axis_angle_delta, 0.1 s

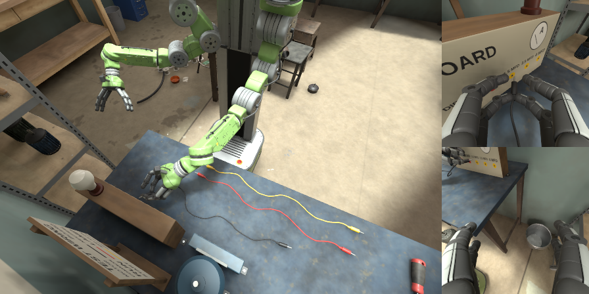R 470 -415 900, 71 34 -62, 42 -91 0, 126, tips 18 -74 147, 18 74 147, -18 74 147, -18 -74 147. L 733 -11 890, 64 -59 -49, -67 -74 0, 22, tips 18 19 147, 18 -19 146, -18 -11 144, -18 7 143. Base. Camera 844 367 1594, -48 -27 -84, -44 89 -3

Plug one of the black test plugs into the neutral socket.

right position: 0.0 0.0 0.0; rotation: 0.18 -0.95 -0.25 0.1; thumb: 0.0 0.0 0.0; index: 0.0 0.0 0.0; middle: 0.0 0.0 0.0; ring: 0.0 0.0 0.0
left position: 0.0 2.6 0.6; rotation: 0.03 -0.01 1.00 9.9; gripper: 2.1; thumb: 0.0 0.0 0.0; index: 0.0 0.0 0.0; middle: 0.0 1.7 -0.8; ring: 0.0 -1.6 -1.0
base: 0.0 0.0 0.0
